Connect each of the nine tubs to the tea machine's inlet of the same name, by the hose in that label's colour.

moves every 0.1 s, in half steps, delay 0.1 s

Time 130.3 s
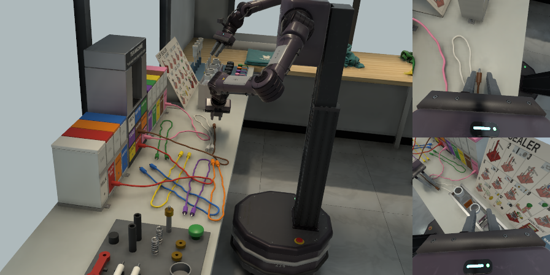C526 R518650808450574455433500575024e624573851 L522697712498582558600501501024e562621611

L499518471
L498528468499500497500
L500534477
L501532491500500500537
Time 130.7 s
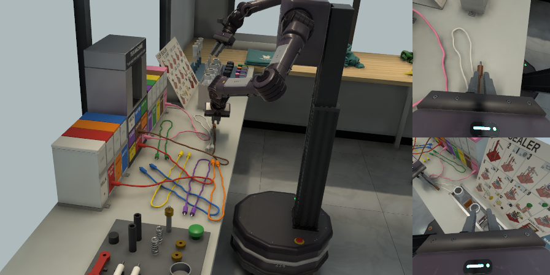C526 R518650808450574455433500575024e624573851 L522701707499582557600500501011e564620609

L501524498
L501516498
hold
hold
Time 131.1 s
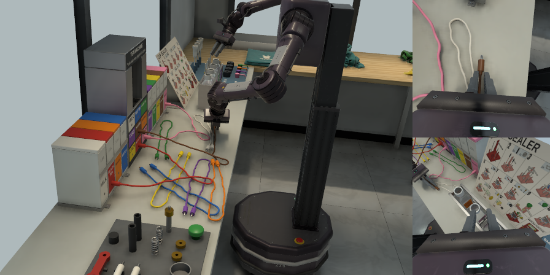C526 R518650808450574455433500575024e624574851 L522707706499582558600500501020e564621610

hold
L501502498500500500476
hold
hold
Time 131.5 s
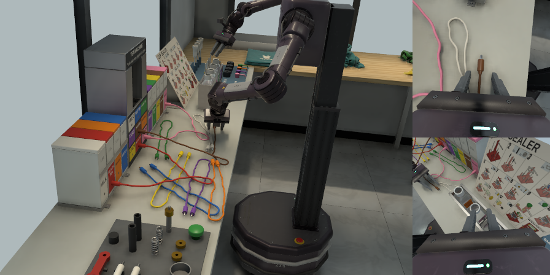C526 R518650808450574455433500575024e624574851 L522707706499582558600501501048e564621610

hold
hold
L500500500
hold
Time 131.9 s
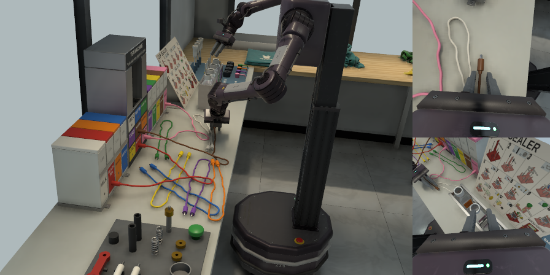C526 R518650808450574455433500575024e624574851 L522707706499582558600500501024e564621610

L500500507
L499500516
L501500522
L500502523e486508515
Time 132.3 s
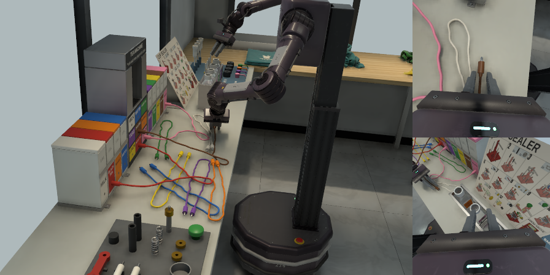C526 R518650808450574456433500575024e624574851 L522707708499582557600500501024e563622611

L498502522
L500502519
hold
L501502506
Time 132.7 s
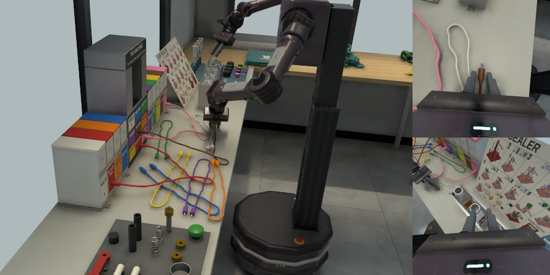C526 R518650808450574456433500575024e624573851 L521707712499582557600500501024e561624613

hold
hold
L502502501500500500476
hold
hold
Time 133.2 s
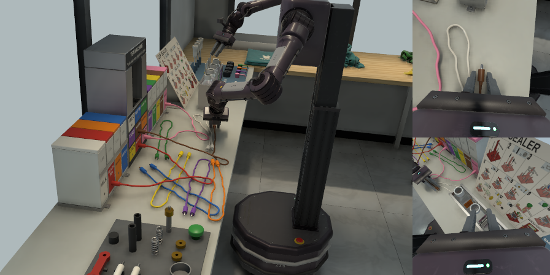C526 R518650808450574456433500575024e624573851 L521707712500582557600500501024e561624614

hold
hold
hold
hold
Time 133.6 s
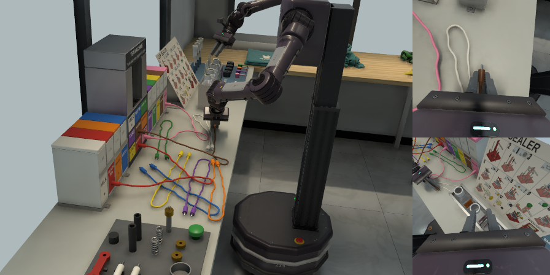C526 R518650808450574456433500575024e624573851 L521707712500582557600500501014e561624614

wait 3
L501482494
L500460488
L495428485502496501500
L489412484500488500500
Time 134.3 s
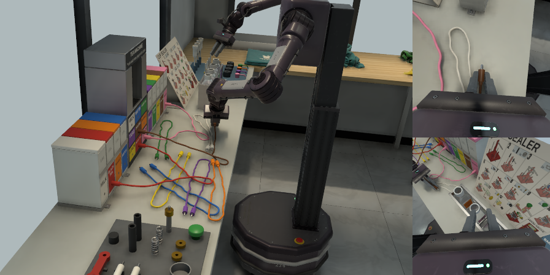C526 R518650808450574455433500575024e624573851 L521703711499582557600500501014e561622612

L477430495500476500500
L465460511500466500500
L460482520500462500500
L459492524500462500500
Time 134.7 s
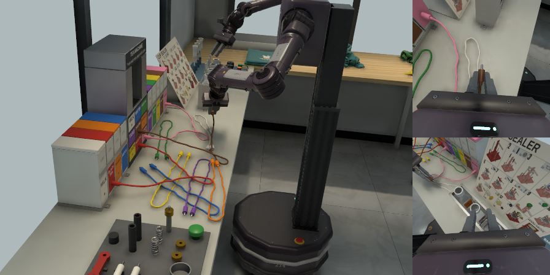C526 R518650808450574456433500575024e624573851 L516689711490582556598500518014e562617609

L460498523500462500500
L460498523500462500500
L463498522500464500500
L461498521501462503500
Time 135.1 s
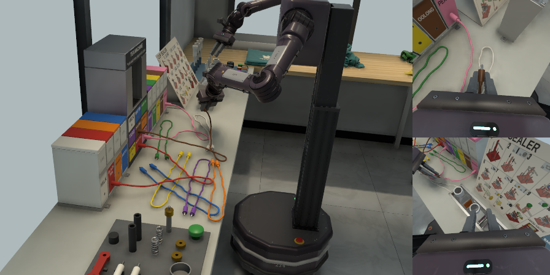C526 R518650808450574456433500575024e624573851 L507688716475582551589500545014e560623614

L461498521499462502500
L463498522500462500500
L461496521500462500500
L462496519500462500500
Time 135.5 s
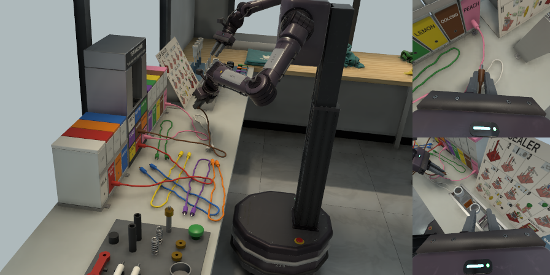C526 R518650808450574456433500575024e624573851 L498688721461582541573500569014e558629621

L462498519500462500500e481522547
L462500519500462500500
L458504519499464502500
L453512516499464502500
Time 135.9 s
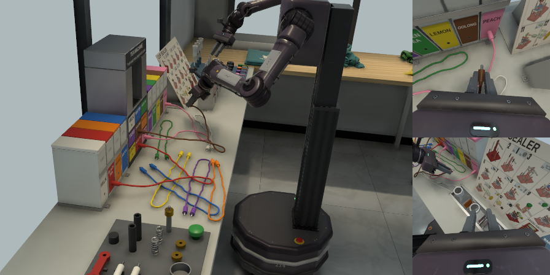C526 R518650808450574456433500575024e624573851 L489688726451582528550500587014e554634632

L445526513500462500500
L440536510502464501500
L450536505502472501500
L465526500502482501500
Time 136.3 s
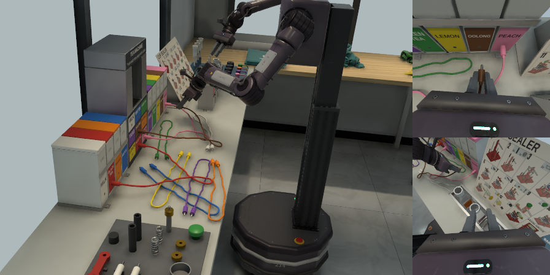C526 R518650808450574456433500575024e624573851 L477694729445582513524500597014e549638644

L484512499
L497502498499498502500
hold
L501498498500500500500
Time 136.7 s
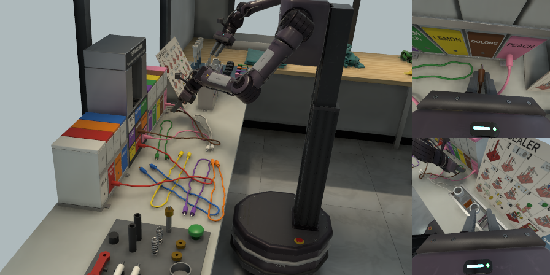C526 R518650808450574456433500575024e624573851 L472697730444582509516500599014e547637648

hold
hold
hold
hold
L488500500501500498500
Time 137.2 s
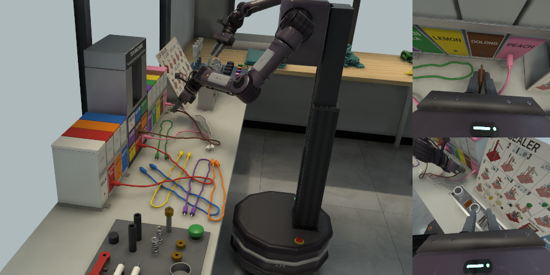C526 R518650808450574455433500575024e624573851 L472697730444582509516500599014e547637648

L473500502
L470498503501498498500
L475498503
L477496502
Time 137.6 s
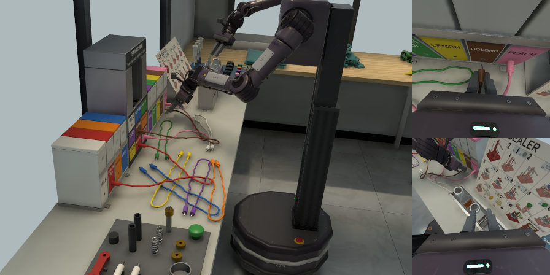C526 R518650808450574455433500575024e624573851 L467698730445583509515500599014e546637651

L478496501
L477498502e483488516
L471498501502500504500
L463498503503500507500
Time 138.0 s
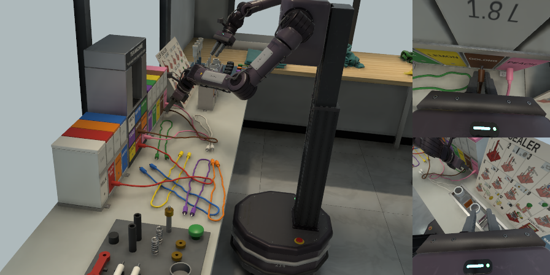C526 R519650808450574455433500575024e624573851 L463698731445583508515500599014e544636655

L457496504502498508500
L456496503
hold
hold
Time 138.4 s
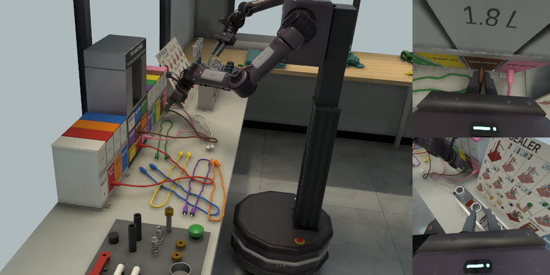C526 R520649808450574456433499574024e624574851 L462698731445583508516501599014e543635657

hold
L460496504503498495500
L463496503502496482500
L465496504501494487500
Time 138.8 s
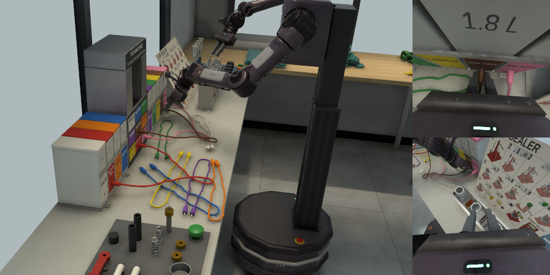C526 R519649808450574456433499575024e624574851 L462697731449585507516501599015e542635659

L473498502500496496500
L475498503503500502500
L474496500504502505500
L473498502504502509500
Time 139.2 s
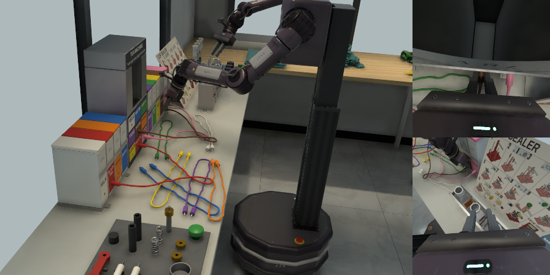C526 R519650808450574456433500575024e624574851 L461697731457590506515501599014e541635664

L473498502504502512500
L473498502505500515500
L472500504507496516500
L472500504505496515500
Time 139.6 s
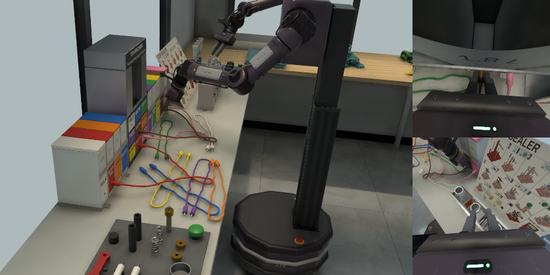C526 R519649808450574456433500575024e624574851 L461697731455589507516501599014e542635662

L472500504504496512500
L473500502505498508500
L475498503503500502500
hold
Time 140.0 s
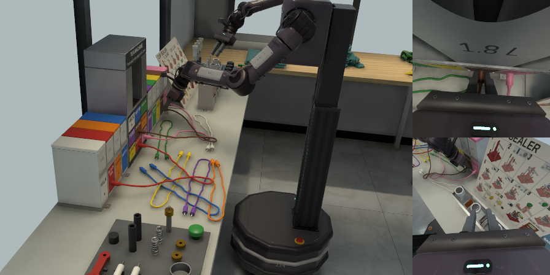C526 R519649808450574455433500574024e624574851 L461697732452587507515501599014e542635661

hold
hold
L488498500503498502500
L501498498503498499500
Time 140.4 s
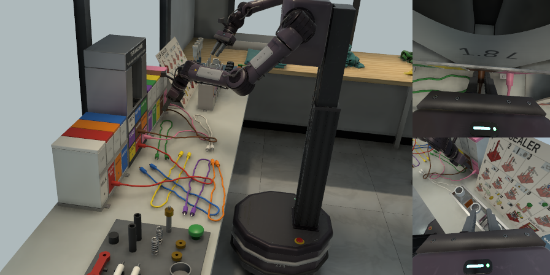C526 R519649808450574456433500575024e624574851 L461697732453588507516501599014e542635662

L506498499
hold
hold
hold
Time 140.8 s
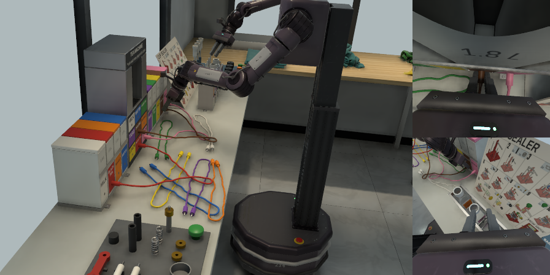C526 R518650808450574455433500575024e624574851 L461697732453588507515500599014e543636660

L504500498500500500510
hold
hold
hold
hold
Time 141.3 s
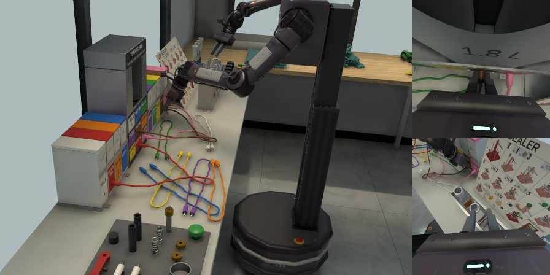C526 R518650808450574455433500575024e624573851 L461697732453588507515500599014e543636660

L504498498
hold
L501498498
hold
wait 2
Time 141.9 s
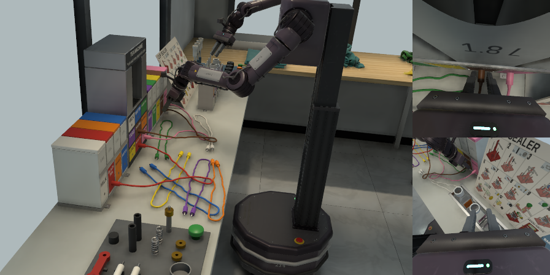C526 R518650808450574455433500575024e624573851 L461697731453588507515500599024e543636660

L512486496
L525472494
L545454492501504498500e517512484
L560440490501508498500
